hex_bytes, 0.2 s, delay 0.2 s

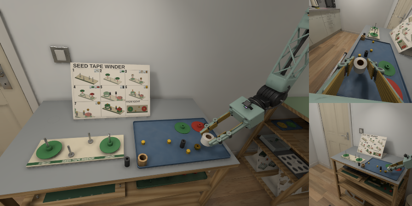R 308 481 470, -77 57 -29, -35 1 94, 52. Base. Camera 560, 6 56 83, 99 -10 0

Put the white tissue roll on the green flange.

A1387B9247EB7F3812B5F800800800
